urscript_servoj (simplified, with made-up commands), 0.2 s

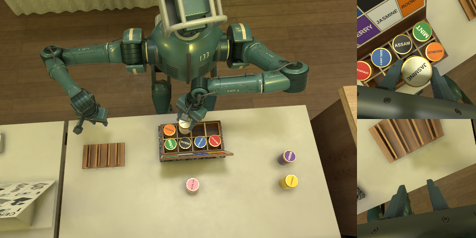R joints 136 90 -116 126 -78 106 -130, 308 -379 914, 0 0 -100, -22 -98 0, 40. L joints 125 21 -99 122 103 -65 56, 340 -24 946, 24 -23 -94, -69 -72 0, 51. Torso joints 257. Base. Camera 698 -67 1929, -36 2 -93, 5 100 0
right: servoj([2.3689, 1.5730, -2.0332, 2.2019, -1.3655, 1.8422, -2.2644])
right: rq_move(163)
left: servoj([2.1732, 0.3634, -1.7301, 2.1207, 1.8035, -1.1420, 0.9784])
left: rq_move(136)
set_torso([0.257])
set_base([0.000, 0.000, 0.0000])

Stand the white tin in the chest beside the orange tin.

right: servoj([2.3698, 1.5735, -2.0324, 2.2013, -1.3642, 1.8431, -2.2650])
left: servoj([2.1693, 0.3504, -1.7557, 2.1288, 1.7799, -1.1127, 0.9963])
left: rq_move(154)
